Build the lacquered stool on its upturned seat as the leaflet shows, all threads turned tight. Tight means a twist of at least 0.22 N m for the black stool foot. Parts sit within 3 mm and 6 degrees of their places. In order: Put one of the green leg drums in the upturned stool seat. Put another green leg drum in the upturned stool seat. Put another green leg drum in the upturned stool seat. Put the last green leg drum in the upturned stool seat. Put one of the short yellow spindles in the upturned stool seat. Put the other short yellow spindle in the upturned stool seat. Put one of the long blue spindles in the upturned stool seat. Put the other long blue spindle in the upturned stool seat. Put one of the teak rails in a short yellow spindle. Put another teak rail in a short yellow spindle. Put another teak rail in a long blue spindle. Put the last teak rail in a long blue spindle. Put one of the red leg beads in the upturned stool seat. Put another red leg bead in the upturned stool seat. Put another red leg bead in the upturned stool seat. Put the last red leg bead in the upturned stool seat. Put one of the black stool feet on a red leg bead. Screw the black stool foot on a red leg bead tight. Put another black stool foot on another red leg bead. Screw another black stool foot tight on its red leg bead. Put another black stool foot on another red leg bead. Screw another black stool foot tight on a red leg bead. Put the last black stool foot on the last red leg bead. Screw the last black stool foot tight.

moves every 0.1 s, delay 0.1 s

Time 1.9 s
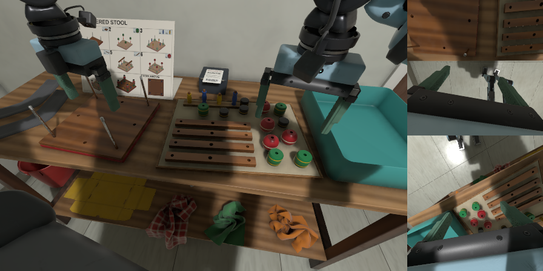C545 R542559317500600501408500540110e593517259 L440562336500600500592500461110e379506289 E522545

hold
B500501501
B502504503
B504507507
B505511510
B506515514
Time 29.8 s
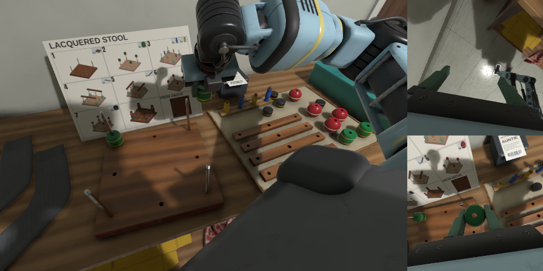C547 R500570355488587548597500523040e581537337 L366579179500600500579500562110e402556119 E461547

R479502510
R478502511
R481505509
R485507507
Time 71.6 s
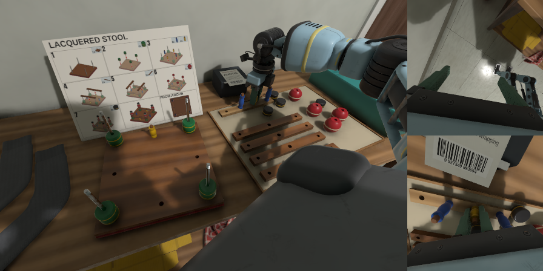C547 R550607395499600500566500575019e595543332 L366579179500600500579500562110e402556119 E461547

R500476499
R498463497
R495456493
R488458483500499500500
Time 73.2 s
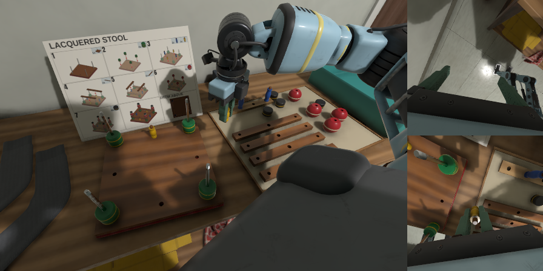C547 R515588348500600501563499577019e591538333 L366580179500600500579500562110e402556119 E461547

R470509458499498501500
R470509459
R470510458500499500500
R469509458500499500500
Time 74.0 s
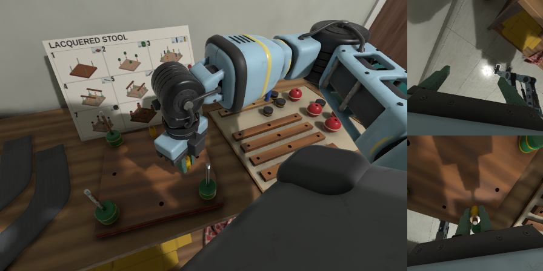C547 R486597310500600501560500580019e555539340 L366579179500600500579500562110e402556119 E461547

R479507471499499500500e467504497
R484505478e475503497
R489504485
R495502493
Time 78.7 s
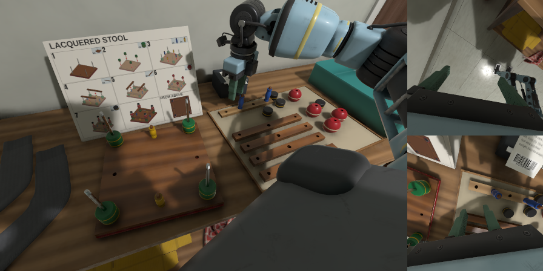C547 R529587378499600500565501576037e592539333 L366580179500600500579500562110e402556119 E461547

R518512529501501499500e496500502
R511512519
R505511510
R502508503
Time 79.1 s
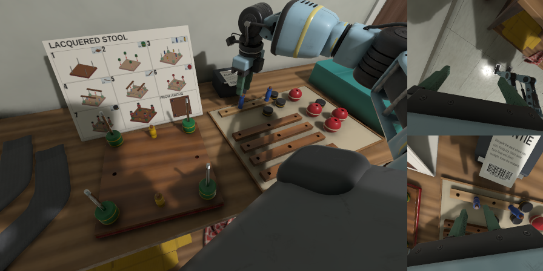C547 R536592389500600500566500575037e591540334 L366579179500600500579500562110e402556119 E461547

R501503501
hold
hold
hold
R500510500
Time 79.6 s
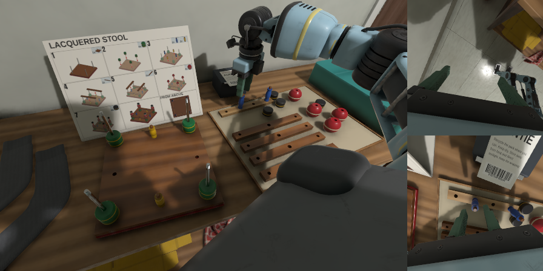C547 R536593389500600501566500575037e591540334 L366579179500600500579500562110e402556119 E461547

R500520500
R501524500
R500522500
R500517500
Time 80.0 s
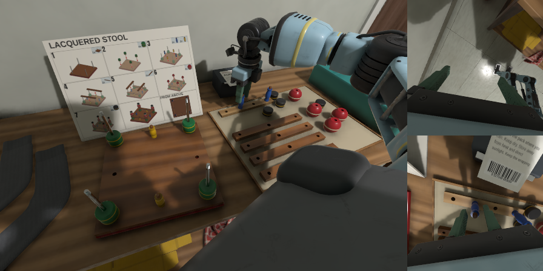C547 R536602389500600501566500575037e591543334 L366579179500600500579500562110e402556119 E461547

R500512500
R500506500
R500502500
hold
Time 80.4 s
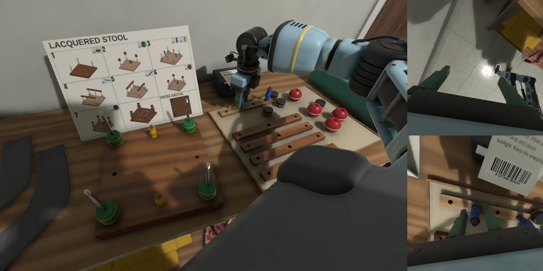C547 R536605389500600501566500575037e591544334 L366579179500600500579500562110e402556119 E461547

R500500500500500500463
hold
hold
hold
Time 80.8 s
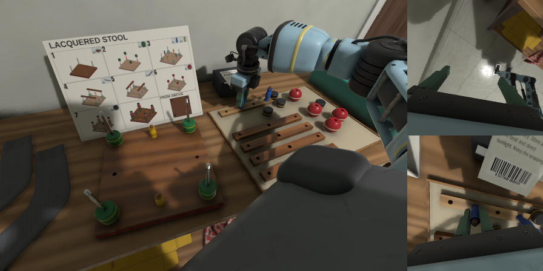C547 R536606389500600501566500575019e590544334 L366579179500600500579500562110e402556119 E461547

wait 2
R500488500
R500474500
R499460499
R498452498
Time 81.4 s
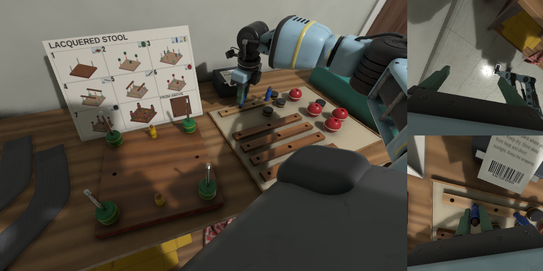C547 R536598389500600501566500575019e591541333 L366579179500600500579500562110e402556119 E461547

R492448494e496482501
R485451489e493481503
R475458481
R468468474499499500500
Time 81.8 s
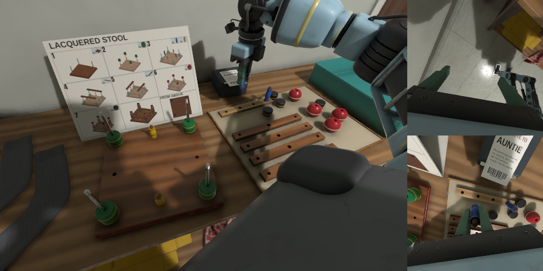C547 R533579387499600501566500575019e589536334 L366579179500600500579500562110e402556119 E461547

R462478471
R459485469500499500500
R458491467500499500500
R457494467e476493505
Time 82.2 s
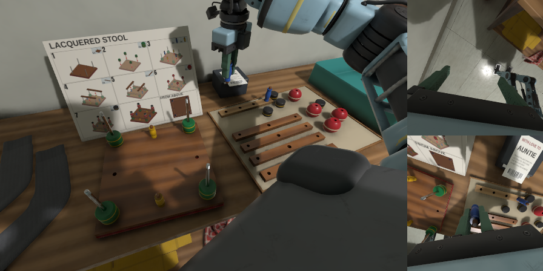C547 R517568375500600501565500576019e582532336 L366580179500600500579500562110e402556119 E461547

R457498467499499500500e474491504
R457499467500498500500e472495504
R457500466e468498504
R457502466500499501500e468495502
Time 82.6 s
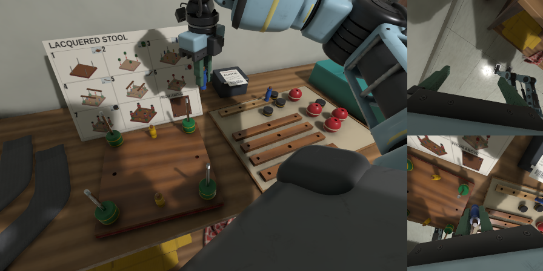C547 R496566358500600501563499577019e567529339 L366579179500600500579500562110e402556119 E461547

R457504467e465496501
R457504467499498500500e462497499
R457505467e459500498
R458508467500499500500e459502496
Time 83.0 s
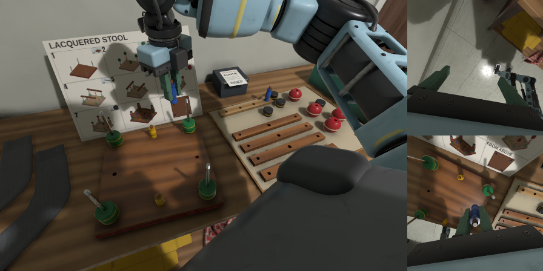C547 R477567344500600500562500579019e551527338 L366579179500600500579500562110e402556119 E461547

R458509468e459498493
R459514468500499500500
R459514468
R461520470500499500500
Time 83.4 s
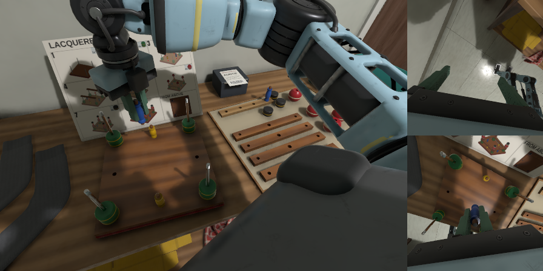C547 R461572332500600500561500579019e537527336 L366579179500600500579500562110e402556119 E461547

R466530474
R473537479500499501500
R481539485
R489536492
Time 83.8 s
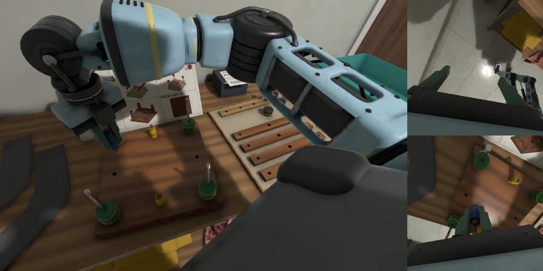C547 R446584320500600500560500580019e522533332 L366579179500600500579500562110e402556119 E461547

R496528497
R499520499
R500510500
hold
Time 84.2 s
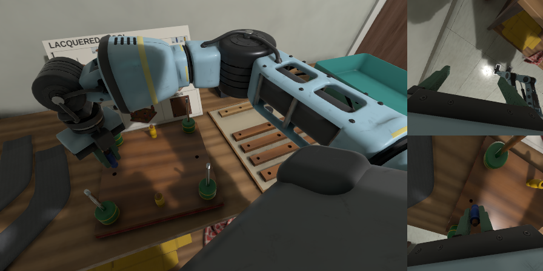C547 R443597318500600500560500580019e519540331 L366579179500600500579500562110e402556119 E461547

hold
hold
hold
R494504498
R490510496
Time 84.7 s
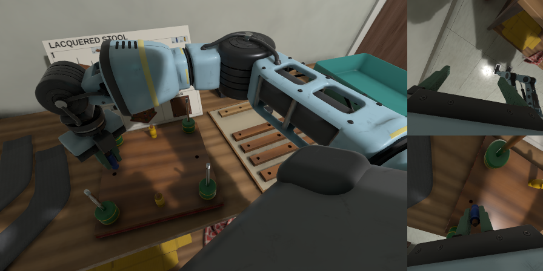C547 R442598318499600500560500580019e518540330 L366579179500600500579500562110e402556119 E461547

R492513497
R497512499
R500511500
R500510500
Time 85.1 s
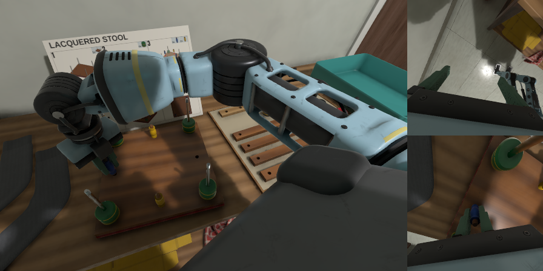C547 R440603317499600500560500580019e516543329 L366579179500600500579500562110e402556119 E461547

R500506500
hold
hold
R500500500500500500515
hold
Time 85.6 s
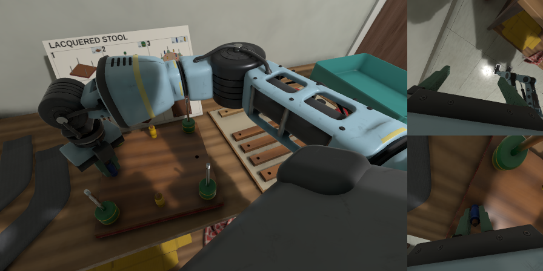C547 R440605317499600501560500580019e516544329 L366579179500600500579500562110e402556119 E461547

hold
hold
hold
hold
R500488500
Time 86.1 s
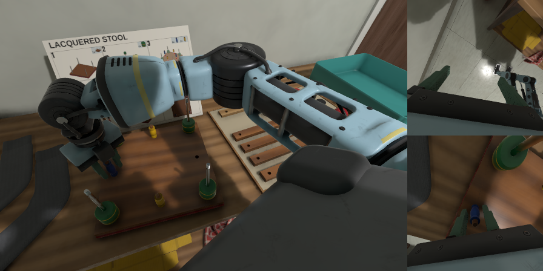C547 R440605317499600501560500580034e516544329 L366579179500600500579500562110e402556119 E461547

R500474500
R504459503
R509452506500499500503
R519453513500498500500
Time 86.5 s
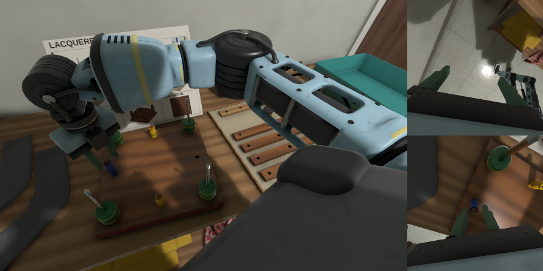C547 R442589318499600501559500580034e519536330 L366579179500600500579500562110e402556119 E461547

R528461519500497500500e527476511
R536470525500496500500e537482514
R541478528500495499500
R545487530500495499500
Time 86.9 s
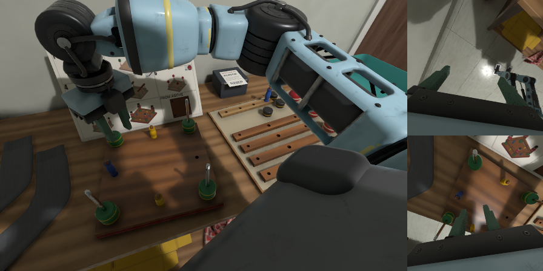C547 R456576328499600501555500584037e533529336 L366580179500600500579500562110e402556119 E461547

R545491531500494500500
R545496532500493500500
R546498532500493499500
R546500531500493499500
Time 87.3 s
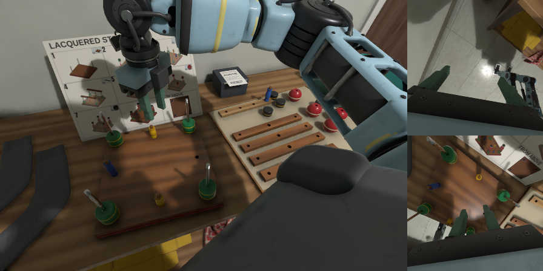C547 R474573340499600501547500588037e549530339 L366579179500600500579500562110e402556119 E461547

R545501531499494500500
R545502531499494500500
R546503532500493499500e540503497
R546503531501493499500e537502494
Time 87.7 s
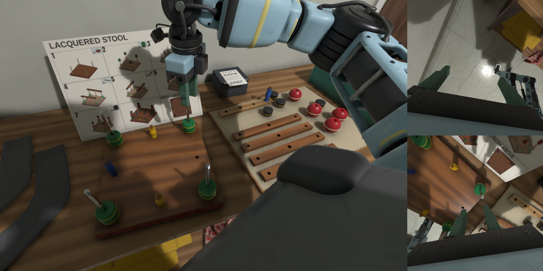C547 R494574353499600500538500592037e567533339 L366579179500600500579500562110e402556119 E461547

R546503531500494500500e535503493
R546505531500494500500
R545506532500493500500
R545508531500493499500
